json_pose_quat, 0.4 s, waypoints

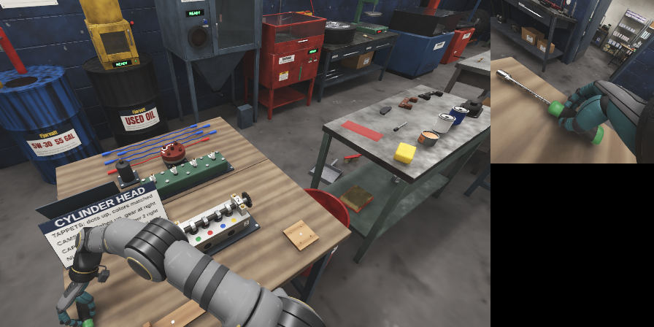R 423 357 26, -35 -3 -94, -10 99 0, 20, tips 13 21 105, 20 51 105, 6 55 105. Base. Camera 9 112 753, 64 -41 -65, -54 -84 0
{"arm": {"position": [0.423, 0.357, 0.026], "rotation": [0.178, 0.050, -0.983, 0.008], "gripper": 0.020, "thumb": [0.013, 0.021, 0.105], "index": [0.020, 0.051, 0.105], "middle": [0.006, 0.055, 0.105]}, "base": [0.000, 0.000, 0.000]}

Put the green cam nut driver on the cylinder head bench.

{"arm": {"position": [0.423, 0.356, 0.019], "rotation": [0.181, 0.051, -0.982, 0.012], "gripper": 0.022, "thumb": [0.012, 0.020, 0.105], "index": [0.020, 0.052, 0.105], "middle": [0.006, 0.057, 0.105]}}
